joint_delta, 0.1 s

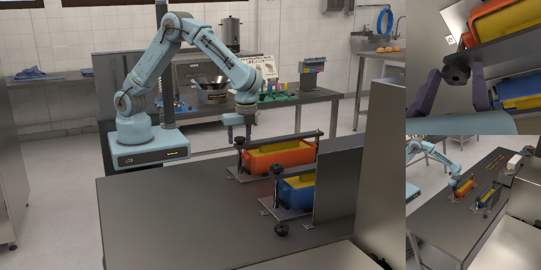R joints -36 38 -5 88 -13 63 21, 533 307 136, 0 0 -100, 15 99 0, 47. Torso joints 532. Base. Camera 1532 -162 533, -90 29 -33, 32 95 -4

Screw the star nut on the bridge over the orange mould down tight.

R544488576524447484271500
